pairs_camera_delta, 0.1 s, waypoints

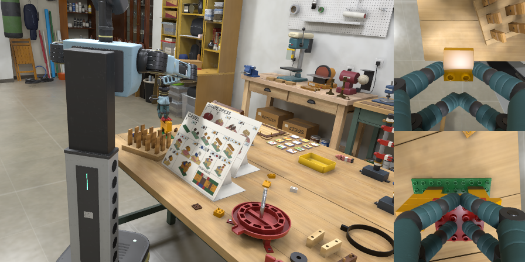R -214 -94 2058, -7 94 33, -39 -33 86, 0, tips 19 -6 130, 19 7 130, -19 11 132, -19 -10 132. L -435 -230 1791, -7 94 33, 61 30 -73, 25, tips 19 19 131, 19 -22 131, -19 -5 126, -19 5 126. Base. Camera 1501, 7 -94 -33

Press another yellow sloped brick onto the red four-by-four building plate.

R: position x=-1 y=+9 z=+3 rotation rx=+0.0 ry=-0.3 rz=+0.5 grip=+1 thumb thumb_x=+0 thumb_y=+2 thumb_z=-1 index index_x=+0 index_y=-3 index_z=-2 middle middle_x=+0 middle_y=-8 middle_z=-3 ring ring_x=+0 ring_y=+7 ring_z=-3 | L: position x=+1 y=+0 z=+0 rotation rx=-0.1 ry=-0.3 rz=-0.2 grip=-15 thumb thumb_x=+0 thumb_y=-22 thumb_z=-8 index index_x=+0 index_y=+37 index_z=-20 middle middle_x=+0 middle_y=+16 middle_z=-10 ring ring_x=+0 ring_y=-16 ring_z=-10 | base forward=+0 left=+0 turn_left=+0.0
